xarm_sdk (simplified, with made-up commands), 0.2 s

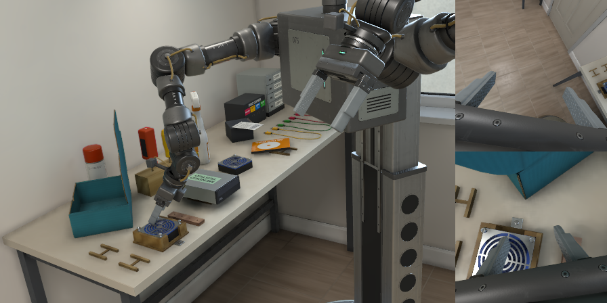R 561 -180 834, 42 -32 -85, -55 -83 3, 72. L 373 459 1256, 64 3 -76, 2 -100 -2, 110. Base. Camera 790 1183 1520, -30 -88 -35, -93 36 -10
right.set_servo_cartesian([560.6, -180.0, 833.8, 177.7, -32.0, -32.5])
right.set_gripper_position(557)
left.set_servo_cartesian([372.8, 459.2, 1256.0, -178.4, -40.1, 0.1])
left.set_gripper_position(850)
base.move(0.0, 0.0, 0.0)

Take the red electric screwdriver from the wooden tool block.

right.set_servo_cartesian([560.3, -181.2, 842.3, 177.7, -31.5, -33.2])
left.set_servo_cartesian([372.6, 459.0, 1256.1, -178.4, -40.1, 0.1])
